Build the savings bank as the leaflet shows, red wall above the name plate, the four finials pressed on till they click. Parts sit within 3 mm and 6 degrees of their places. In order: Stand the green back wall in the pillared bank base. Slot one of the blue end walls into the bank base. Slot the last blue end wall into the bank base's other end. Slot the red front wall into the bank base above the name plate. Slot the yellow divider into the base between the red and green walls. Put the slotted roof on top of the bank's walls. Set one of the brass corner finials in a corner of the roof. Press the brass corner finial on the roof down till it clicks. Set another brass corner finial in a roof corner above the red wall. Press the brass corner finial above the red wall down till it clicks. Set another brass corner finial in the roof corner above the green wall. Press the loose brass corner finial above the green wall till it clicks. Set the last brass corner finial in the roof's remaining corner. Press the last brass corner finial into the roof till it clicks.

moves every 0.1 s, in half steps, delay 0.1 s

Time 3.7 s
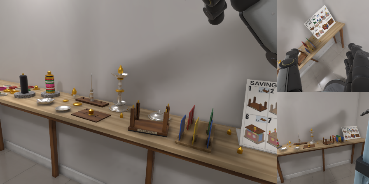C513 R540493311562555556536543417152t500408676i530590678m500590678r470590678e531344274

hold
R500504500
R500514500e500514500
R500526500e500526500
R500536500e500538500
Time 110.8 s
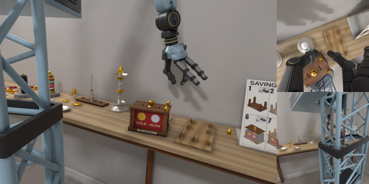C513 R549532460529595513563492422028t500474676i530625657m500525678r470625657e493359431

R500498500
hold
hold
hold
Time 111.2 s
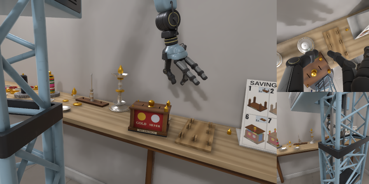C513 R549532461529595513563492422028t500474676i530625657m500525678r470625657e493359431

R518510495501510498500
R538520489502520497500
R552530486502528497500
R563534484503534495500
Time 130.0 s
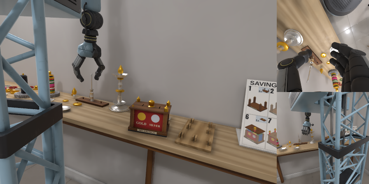C513 R429536482487598514411494456056t500455676i530534678m500534678r470535678e435354452

R417500572505526510500t500504500i500497500m500497500r500497500
R419500573502524508500t500515496i500491498m500491498r500490498
R422502576501524506500t500501500i500501500m500501500r500499500
R425502578502522504500t500503500i500501500m500501500r500499500
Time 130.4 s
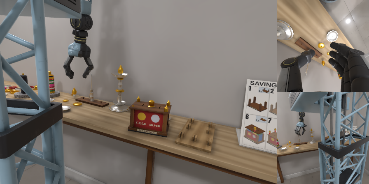C513 R413536496484597518405490471041t500465675i530529677m500529677r470530677e434357454

R421504580501520503500t500498502i500505501m500505501r500505501
R423506581499520502500
R431510584500520500500
R431512587500518500500
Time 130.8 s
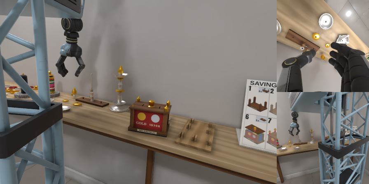C513 R397537513486597520402489487045t500464676i530533678m500533678r470533678e436364459

R433516588499518497500
R443520592499516497500
R449526593499514497500
R455532595499514497500
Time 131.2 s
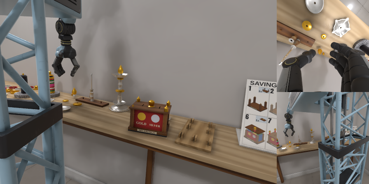C513 R383541533490598520400490500046t500464676i530533678m500533678r470533678e432376467

R465538597502512497500
R478544600502510497500
R484550597501508498500
R488558595501506498500
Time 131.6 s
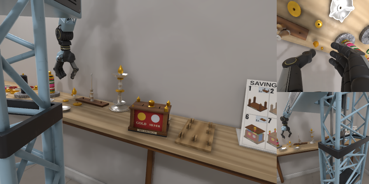C513 R376550554495598519401493509046t500464676i530533678m500533678r470533678e428395475

R490562584502506497500
R491566568
R494562546
R499554523
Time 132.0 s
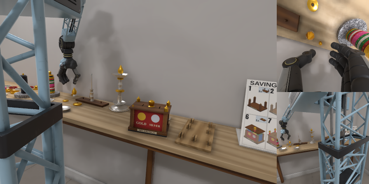C513 R374563570497598518401494513046t500464676i530533678m500533678r470533678e423420480

R501540510504500501500
R501526503
R500514500
hold
